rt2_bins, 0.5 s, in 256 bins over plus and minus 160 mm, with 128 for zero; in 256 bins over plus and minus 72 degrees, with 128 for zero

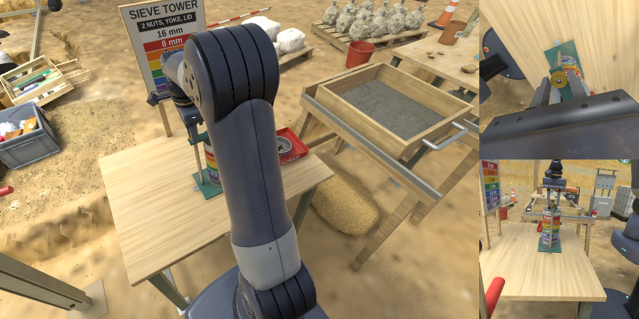R 539 -56 276, -1 0 -100, 99 -12 -1, 35. Base. Camera 7 111 779, 55 -35 -76, -54 -84 0

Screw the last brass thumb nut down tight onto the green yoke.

0 128 128 128 128 128 218 255 128 128 128
